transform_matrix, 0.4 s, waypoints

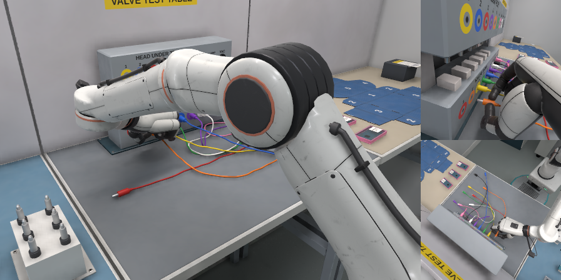R 846 30 899, 51 -18 -84, 13 -95 28, 0, tips 25 51 154, 26 80 157, 9 64 89, -14 61 80, -31 59 72. Base. Camera 37 313 1312, 77 -45 -45, -49 -87 1
matrix: 0.850 0.131 0.511 0.846 0.253 -0.951 -0.176 0.030 0.463 0.278 -0.842 0.899; gripper: 0.000; thumb: 0.025 0.051 0.154; index: 0.026 0.080 0.157; middle: 0.009 0.064 0.089; ring: -0.014 0.061 0.080; little: -0.031 0.059 0.072
base: 0.000 0.000 0.000

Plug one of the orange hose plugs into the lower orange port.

matrix: 0.849 0.133 0.511 0.845 0.254 -0.951 -0.175 0.031 0.463 0.279 -0.841 0.899; thumb: 0.026 0.054 0.152; index: 0.027 0.076 0.155; middle: 0.009 0.064 0.090; ring: -0.015 0.061 0.079; little: -0.031 0.059 0.073
